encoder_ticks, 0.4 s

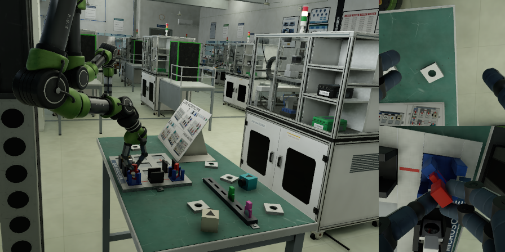R joints -43 -28 108 -23 -48 -141, 274 -81 75, -5 -2 -100, -97 -25 5, 3, tips 0 -12 145, 12 12 146, -12 4 145. L joints 56 -8 123 -15 -78 -158, 266 550 258, 0 0 -100, 17 99 0, 84, tips 0 52 146, 12 -50 147, -12 -50 147. Torso joints 816. Base. Camera 16 -1213 530, 38 89 -24, 93 -37 7
1558,1725,3275,1783,1498,446,3,0,-12,145,12,12,146,-12,4,145,2687,1956,3446,1872,1166,252,84,0,52,146,12,-50,147,-12,-50,147,816,0,0,2048

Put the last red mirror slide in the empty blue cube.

1557,1730,3250,1775,1517,459,0,0,-9,144,12,6,144,-12,4,145,2687,1956,3446,1872,1166,252,85,0,52,145,12,-50,147,-12,-50,147,816,0,0,2048
